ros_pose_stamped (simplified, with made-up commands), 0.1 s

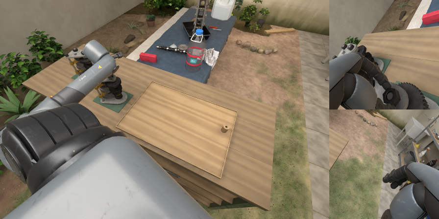R 486 -381 331, 0 0 -100, 100 0 0, 96, tips 17 -13 122, 29 106 123, 6 107 125, -18 107 121. L 341 686 210, 0 1 -100, -32 -95 -1, 13, tips 15 -24 124, 25 -64 125, 6 -44 75, -13 -40 66. Base. Head 43 54. Camera 104 50 720, 43 40 -81, 68 -73 0
right_pose: {position: {x: 0.4865, y: -0.3807, z: 0.3310}, orientation: {x: -0.707, y: -0.707, z: 0.000, w: 0.000}}
right_gripper: {position: 0.0960}
right_thumb: {thumb_x: 0.0168, thumb_y: -0.0127, thumb_z: 0.1219}
right_index: {index_x: 0.0291, index_y: 0.1060, index_z: 0.1235}
right_middle: {middle_x: 0.0056, middle_y: 0.1070, middle_z: 0.1246}
right_ring: {ring_x: -0.0180, ring_y: 0.1068, ring_z: 0.1211}
left_pose: {position: {x: 0.3413, y: 0.6863, z: 0.2097}, orientation: {x: -0.987, y: 0.163, z: -0.001, w: 0.003}}
left_gripper: {position: 0.0130}
left_thumb: {thumb_x: 0.0154, thumb_y: -0.0243, thumb_z: 0.1238}
left_index: {index_x: 0.0250, index_y: -0.0640, index_z: 0.1249}
left_middle: {middle_x: 0.0056, middle_y: -0.0436, middle_z: 0.0748}
left_ring: {ring_x: -0.0131, ring_y: -0.0402, ring_z: 0.0665}
base: {forward: 0.0000, left: 0.0000, turn_left: 0.000}
head: {pan: 0.752, tilt: 0.941}

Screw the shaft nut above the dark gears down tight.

right_pose: {position: {x: 0.4865, y: -0.3802, z: 0.3311}, orientation: {x: -0.707, y: -0.707, z: 0.000, w: 0.000}}
left_pose: {position: {x: 0.3422, y: 0.6869, z: 0.2093}, orientation: {x: -0.985, y: 0.174, z: -0.002, w: 0.005}}
left_gripper: {position: 0.0000}
left_thumb: {thumb_x: 0.0170, thumb_y: -0.0307, thumb_z: 0.1228}
left_index: {index_x: 0.0247, index_y: -0.0612, index_z: 0.1238}
left_middle: {middle_x: 0.0056, middle_y: -0.0437, middle_z: 0.0740}
left_ring: {ring_x: -0.0132, ring_y: -0.0402, ring_z: 0.0660}
base: {forward: 0.0000, left: 0.0000, turn_left: 0.001}
